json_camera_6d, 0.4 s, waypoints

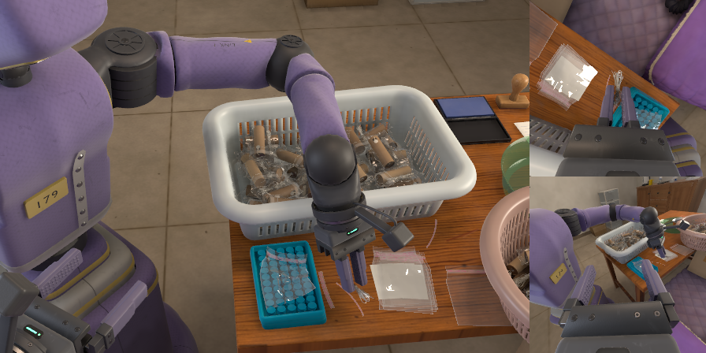R -156 98 535, 46 -56 69, 88 35 -31, 68. L 121 140 762, 23 90 36, -85 36 -38, 11. Camera 707, 0 -72 -69
{"right": {"position": [-0.156, 0.098, 0.535], "rotation": [0.071, -0.748, -0.660, 0.884, 0.354, -0.306], "gripper": 0.068}, "left": {"position": [0.121, 0.140, 0.762], "rotation": [0.473, 0.224, -0.852, -0.852, 0.364, -0.377], "gripper": 0.011}}

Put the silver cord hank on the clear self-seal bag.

{"right": {"position": [-0.155, 0.098, 0.535], "rotation": [0.071, -0.748, -0.659, 0.884, 0.354, -0.306], "gripper": 0.068}, "left": {"position": [0.087, 0.129, 0.764], "rotation": [0.757, 0.028, -0.653, -0.544, 0.582, -0.605], "gripper": 0.000}}
